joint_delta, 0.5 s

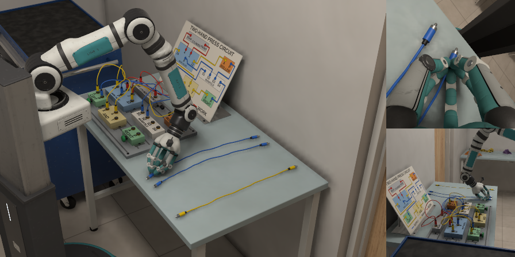R joints 27 62 99 -25 61 -83, 327 -241 21, -70 -5 -71, 15 96 -22, 8, tips 0 -13 147, 10 -4 146, 8 10 147, -6 10 147, -11 -5 146. Torso joints 793. Base. Camera -770 -1561 1346, 58 59 -55, 71 -70 0

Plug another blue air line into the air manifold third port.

R500437538506523488492t500506497i494502497m495493496r504492495l507504496 B500500500
